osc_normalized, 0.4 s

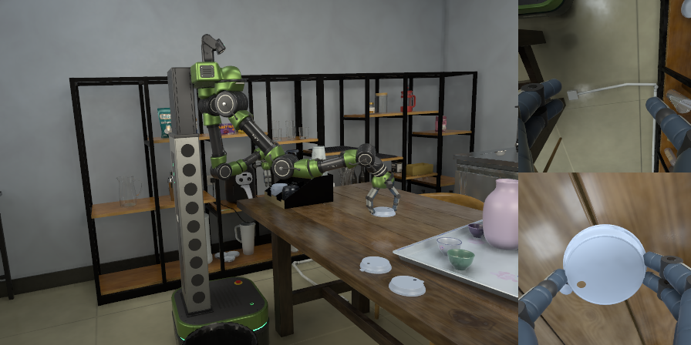R 581 -648 842, 1 -1 -100, -98 22 -1, 78, tips 0 -48 146, 12 47 147, -12 47 147. L 444 389 784, 0 0 -100, 17 98 0, 88, tips 0 53 146, 12 -52 147, -12 -52 147. Base. Camera -364 -1942 1276, 31 94 -17, 95 -32 -5

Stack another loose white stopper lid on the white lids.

[-0.172, 0.562, 0.139, 0.003, 0.004, 0.297, 0.00, 0.000, 0.000, 0.000, 0.000, 0.000, 0.000, 0.000, 0.000, 0.000, 0.000, 0.000, 0.000, 0.000, 0.000, 0.000, -0.41, 0.000, 0.000, 0.000, 0.000, 0.000, 0.000, 0.000, 0.000, 0.000, 0.000, 0.000, 0.000]
